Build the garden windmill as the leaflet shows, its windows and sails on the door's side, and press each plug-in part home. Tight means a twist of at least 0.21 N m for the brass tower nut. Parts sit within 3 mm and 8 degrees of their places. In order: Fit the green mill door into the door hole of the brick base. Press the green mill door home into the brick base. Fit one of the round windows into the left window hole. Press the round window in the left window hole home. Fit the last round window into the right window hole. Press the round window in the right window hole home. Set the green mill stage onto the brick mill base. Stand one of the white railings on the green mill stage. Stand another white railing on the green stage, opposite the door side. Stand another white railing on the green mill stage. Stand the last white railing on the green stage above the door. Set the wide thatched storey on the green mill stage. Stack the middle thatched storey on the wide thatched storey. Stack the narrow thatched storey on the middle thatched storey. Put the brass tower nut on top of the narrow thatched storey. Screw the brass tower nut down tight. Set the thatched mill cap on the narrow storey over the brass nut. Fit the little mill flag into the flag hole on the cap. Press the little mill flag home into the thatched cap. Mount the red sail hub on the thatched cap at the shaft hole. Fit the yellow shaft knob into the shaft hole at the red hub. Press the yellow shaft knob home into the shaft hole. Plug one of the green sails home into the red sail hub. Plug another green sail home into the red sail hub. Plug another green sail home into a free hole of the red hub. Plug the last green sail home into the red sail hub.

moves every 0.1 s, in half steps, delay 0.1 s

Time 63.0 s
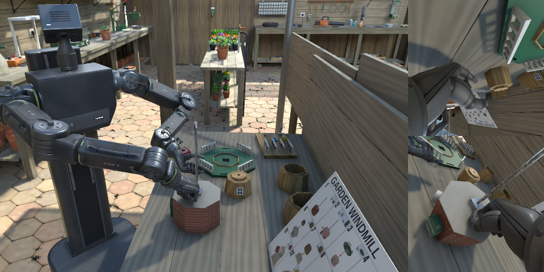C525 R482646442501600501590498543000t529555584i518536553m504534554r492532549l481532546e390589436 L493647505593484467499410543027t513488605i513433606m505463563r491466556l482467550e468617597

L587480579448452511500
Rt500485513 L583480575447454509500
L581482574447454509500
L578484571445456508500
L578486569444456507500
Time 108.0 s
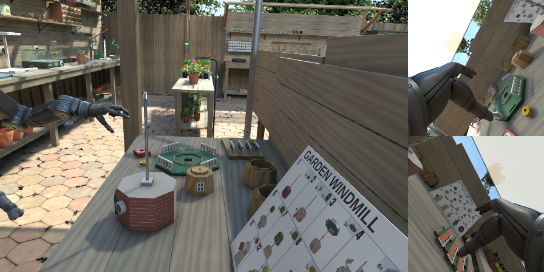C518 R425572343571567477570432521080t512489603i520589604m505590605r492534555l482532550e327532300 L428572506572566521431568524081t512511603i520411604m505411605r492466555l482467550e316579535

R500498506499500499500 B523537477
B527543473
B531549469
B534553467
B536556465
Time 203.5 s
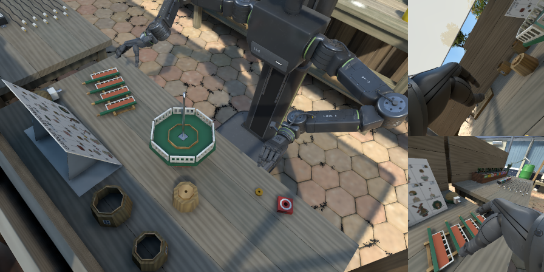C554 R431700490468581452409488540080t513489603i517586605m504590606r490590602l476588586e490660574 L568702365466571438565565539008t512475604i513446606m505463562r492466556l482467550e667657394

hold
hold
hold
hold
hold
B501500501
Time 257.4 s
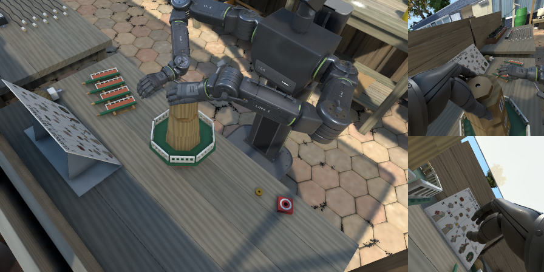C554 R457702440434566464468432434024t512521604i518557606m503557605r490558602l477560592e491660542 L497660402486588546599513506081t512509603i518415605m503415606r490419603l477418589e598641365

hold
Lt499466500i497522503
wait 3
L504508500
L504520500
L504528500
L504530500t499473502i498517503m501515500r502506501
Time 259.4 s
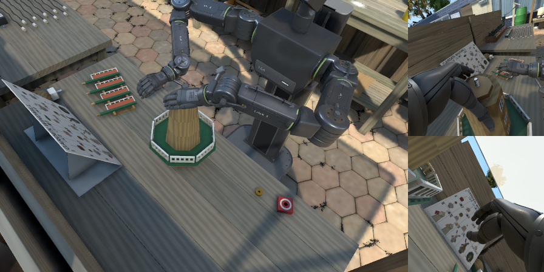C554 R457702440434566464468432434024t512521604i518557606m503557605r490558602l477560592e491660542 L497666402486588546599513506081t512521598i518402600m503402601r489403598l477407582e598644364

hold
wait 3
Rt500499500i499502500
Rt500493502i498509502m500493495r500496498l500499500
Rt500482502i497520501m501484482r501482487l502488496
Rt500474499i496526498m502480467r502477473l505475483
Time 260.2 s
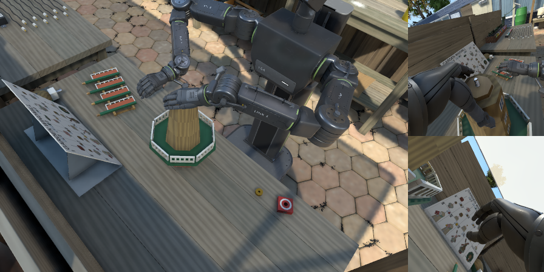C554 R457702440434566464468432434026t512519605i517561606m503556604r490557602l477560592e491660542 L497666402486588546599513506081t513519598i517403601m503402600r489402598l476404580e598644364

Rt501476497i497522496m501487466r502481461l506475468
Rm500497480r501494469l502486467
Ri499505499m500499492r500499482l501497479
Rm500500495l500500491
Rt500499500r500500498l501500498
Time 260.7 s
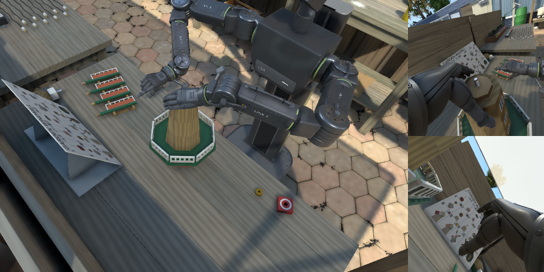C554 R457702440434566464468432434060t513490603i513589604m504537566r492534558l482532555e491660542 L497666402486588546599513506081t513519598i517403601m503402600r489402598l476404580e598644364

Rr500500499l501500498
R510484494502498500500t500511501i500495501r500500499l500501497 L504484496
R522460486506498500500t500512501i500489501r500500499 L506460490
R536430474512498500500t500512501i500488501 L510442484e504472504
R550404465516496500500t500512500i500487500 L514440480498498502500
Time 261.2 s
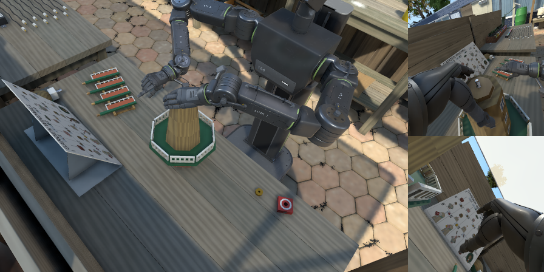C554 R458700440434567465468433433049t513498604i513583605m505537562r492533556l482533551e491659542 L497664402486588546599513506081t513519598i517403601m503402600r489402598l476404580e598644365

R561390459520494500500t500512500i500487500 L520454478496496502500
R565384457522494500500t500511500i500490500r500500499l500500499 L526470474492494502500
R565382457522494500500t500501500i500499500r500501500l501500500e479444450 L538492466488490504500
R567382457522494500500t500499500i500499500r500500501e479434440 L553512455482486506500
R571384453524492498500t501514498i501484498m501500499r500500499l500500499e483420428 L569532443476482508500
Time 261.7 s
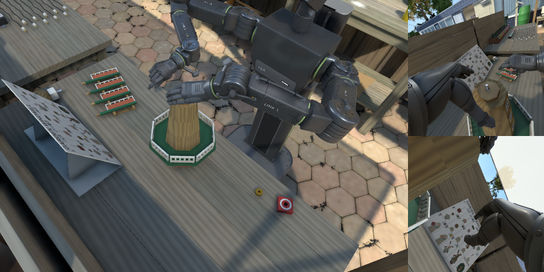C554 R469679432435571472470442424027t513512605i513567605m505537562r492534555l482533550e488653536 L501655396483589542599515509081t513519598i517403601m503402600r489402598l476404580e603638363

R575390449526492498500t500501500i500498500m501500500r500499500l500499500 L583544431472478510500
R581396445526490496500t500508499i500493499r500500499l500500499 L593554423468474510500
R589406441528488496500t499494501i499508501m500500501r500500501l500500501e509390408 L597556421466474512500
R595418435530484494500e531368408 L597558421464472512500
R599428431530482492500t500495500e553354411 L597560421466472512500
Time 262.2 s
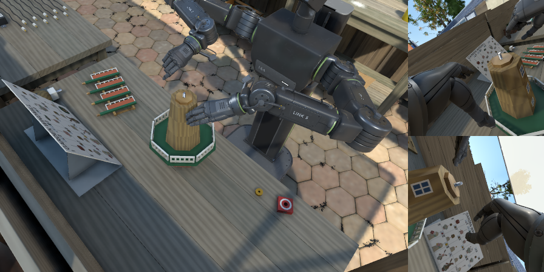C554 R484657421438576481474457413018t513517604i513560605m506537562r492533555l482533550e486635519 L517665381471594519595525521081t513519598i517403601m503402600r489402598l476404580e624639357

R603440429530480490500e567362415 L595560421466472510500
R605454429530480490500e567390413 L595560421466474510500
R607474427528476488500e557426407 L595560421464472510500
R607492425528474486500e545456401 L593562419464472510500
R607510425526470484500e537478398 L593562421464472512500
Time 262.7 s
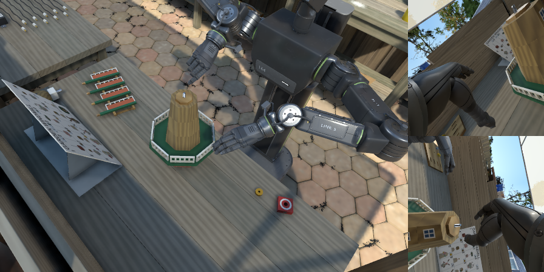C554 R505645406445583491485479403026t513513604i513566606m505537563r492533556l482533550e498609501 L536677363463592489587539531081t513519598i517403601m503402600r489402598l476404580e646647356

R607526425526468482500e531494396 L591562421464472512500
R605542427524468482500e525510398 L593560421464472510500
R599556431520468480500e521522402 L593560421464472510500
R593570435518468480500e511542404 L591562421464472510500
R587580439516468478500 L591562421464472512500
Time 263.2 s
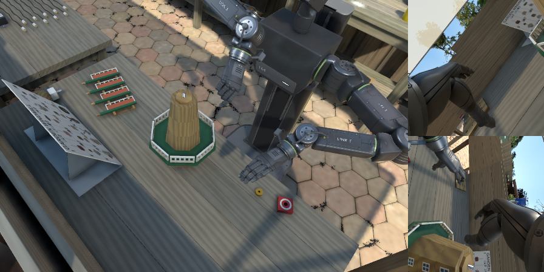C554 R528651390456590496506499400026t513513604i513566606m505537563r492533556l482533550e505607479 L556690345461582459576554536081t513519598i517403601m503402600r489402598l476404580e665657361

R581588443512468478500 L583556427466474510500
R577596445510468478500 L573550437470478508500
R573602449508470480500 L553534457478484506500
R569606453508472482500 L530518476
R563612457506474482500e513578434 L512506492494496502500
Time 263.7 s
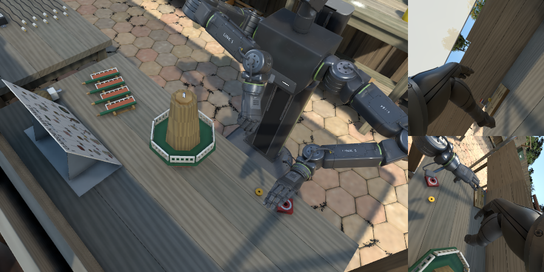C554 R546669377470596498529507404026t513513604i513566606m505537563r492533556l482533550e507619461 L572702329465568435565567535081t513519598i517403601m503402600r489402598l476404580e674662366

R558616461506474482500e513582440
R552620463504476482500e513588446
R550622465502478482500e515596448
R548624467502478482500
R548624467502478482500e519628458
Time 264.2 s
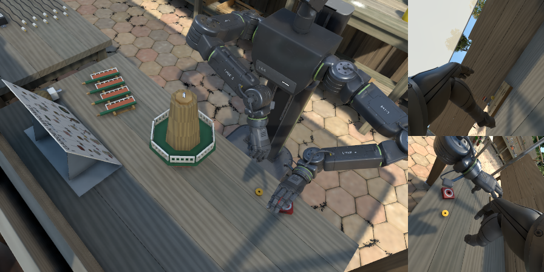C554 R559693368483599499546507412026t513513604i513566606m505537563r492533556l482533550e511635448 L574703328466566433564568534081t513519598i517403601m503402600r489402598l476404580e675663366

R546626467502478482500e522654466 Le498502500
R544626467500478484500e534670472
R542618471500480484500e544654481
R536604476500484488500e550620485
R526576484500488490500e542574489
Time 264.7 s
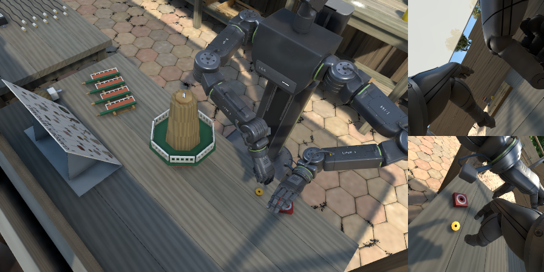C554 R570719360495600500561502421026t513513604i513566606m505537563r492533556l482533550e517664441 L574703328466566433564568534081t513519598i517403601m503402600r489402598l476404580e675663366

Re526540492
hold
hold
hold
R500500502
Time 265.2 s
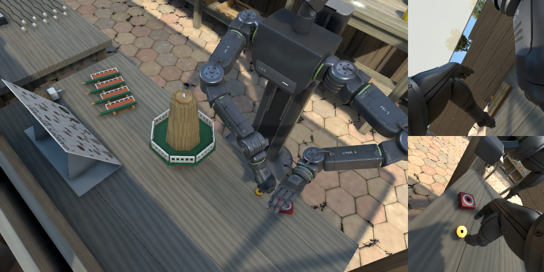C554 R573728358500600500565500424026t513513604i513566606m505537563r492533556l482533550e522674439 L574703328466566433564568534081t513519598i517403601m503402600r489402598l476404580e675663366

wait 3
R498498506 L498498504
R498500506 L496498504
hold
R498500504
hold
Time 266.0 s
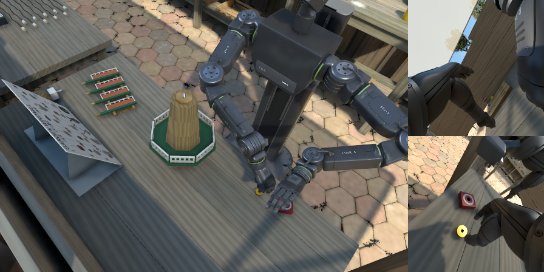C554 R573729358500600500565500424026t513513604i513566606m505537563r492533556l482533550e521674440 L573703328466566433564568534081t513519598i517403601m503402600r489402598l476404580e675663366

hold
R500516504
R500534504e512530502
R500548504e518544502
R500550502e520544504
R500546504e518536502
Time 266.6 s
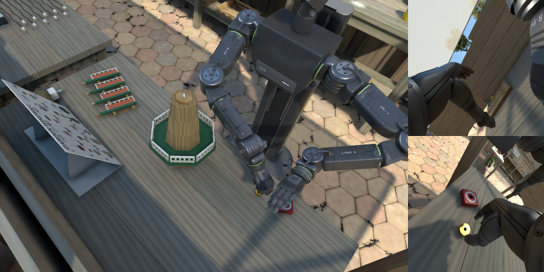C554 R573733358500600500565500424026t513513604i513566606m505537563r492533556l482533550e522678440 L573703328466566433564568534081t513519598i517403601m503402600r489402598l476404580e675663366

R500540504500500500500
R500526504
hold
hold
R500500502
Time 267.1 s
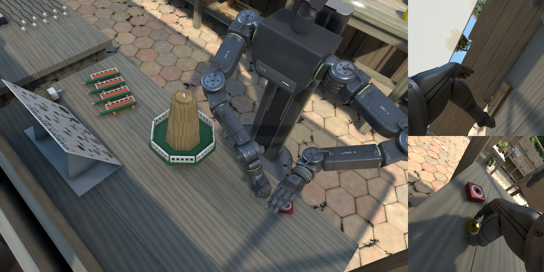C554 R573741358500600500565500424026t513513604i513566606m505537563r492533556l482533550e525683441 L573703328466566433564568534081t513519598i517403601m503402600r489402598l476404580e675663366

hold
hold
Rt500506500i500494500
Rt500511500i500489500
Rt500505500i500495499m500500499l500500499
Rt499500500i500498500m499500500
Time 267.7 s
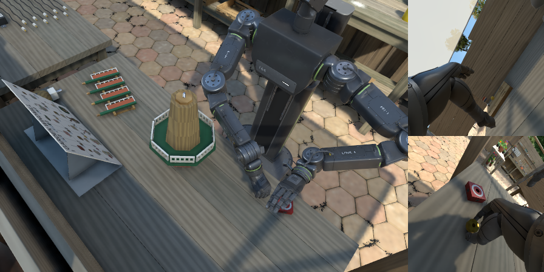C554 R573741358500600500565500424016t513519604i512559606m505537563r492533556l482533550e525683441 L573703328466566433564568534081t513519598i517403601m503402600r489402598l476404580e675663366

Rt500501500i500496499
Rt500507499i501490499m500500499r500500499
Rt501513497i502485496m500500497r500500497l501500498
Rt501515496i502485495
Rt501516496i502485495m500500497
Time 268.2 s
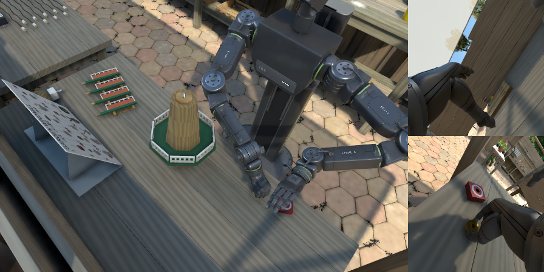C554 R573741358500600500565500424013t513520604i513556605m505537560r492533554l482533549e525683441 L573703328466566433564568534081t513519598i517403601m503402600r489402598l476404580e675663366

Ri502486496m500500497r500500498l501500498
Rr500500498
Rm500500497r500500498l500500498
hold
Rm500500498r500500498l500500498
Rm500500498r500500498
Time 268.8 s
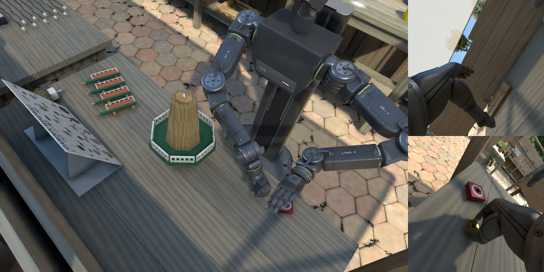C554 R573741358500600500565500424013t512520604i513556605m505537555r492533551l482533545e525683441 L573703328466566433564568534081t513519598i517403601m503402600r489402598l476404580e675663366

hold
R500492502
R500466502m500501499r500501499l500501499
R498434504
R492402508500500502500
R486382514502500504500
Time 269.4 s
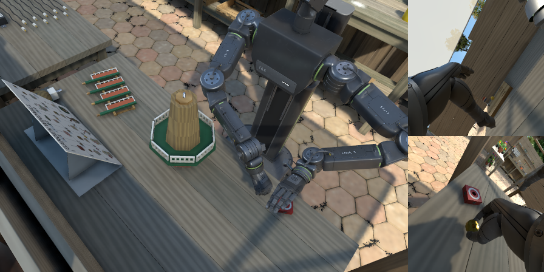C554 R572735358500600500565500424013t512520604i513556605m505538553r492534548l482534544e524681441 L573703328466566433564568534081t513519598i517403601m503402600r489402598l476404580e675663366

R474368518504500506500t502515496r500501499l500501499e464422498
R466364522506498506500
R462360526508498508500
R460360528508498508500e472410508
R460360528508498508500r499501499e476398512 Le498498498
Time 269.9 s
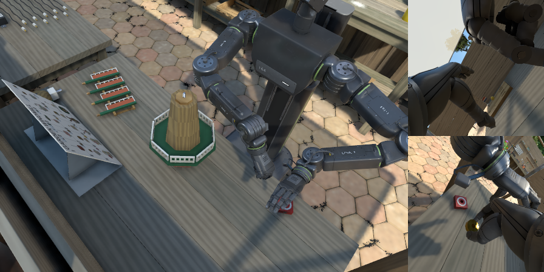C554 R566708362495600503565505424013t513521604i513556605m505538553r492535547l482535543e516666442 L573703328466566433564568534081t513519598i517403601m503402600r489402598l476404580e675663366

R458360527506498508500e482400512
R456362529506498508500e486406516
R452362531508500506500e490400522
R448364535508500506500e494388530
R444366537508500506500e500380536
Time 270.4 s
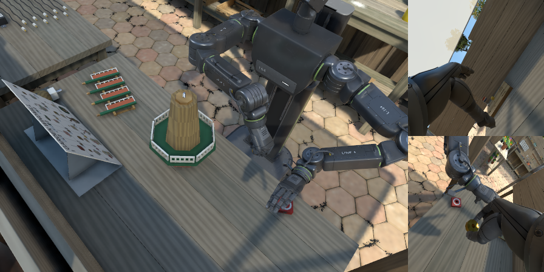C554 R557680367490599507565512425013t513521604i513556605m505538553r491536547l482535543e511646445 L573703328466566433564568534081t513519598i517403601m503402600r489402598l476404580e674663366

R440370539508498506500e505384542
R438372539508498504500e513388544
R431376543506498504500e515398548
R427380545504500502500e515410548
R419388549504500500500e509432546
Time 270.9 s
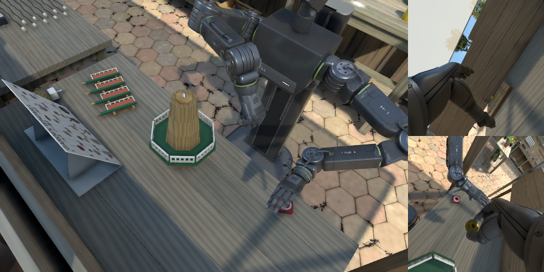C554 R544653375486598512565519427013t513521604i513556605m505538553r491536547l482535543e511622454 L573703328466566433564568534081t513519598i517403601m503402600r489402598l476404580e674662366

R415396553e511438546
R411412555502498496500e515438550
R411430557500496496500e523432554
R409448557496496494500e513444554
R409466557492496492500e501460552
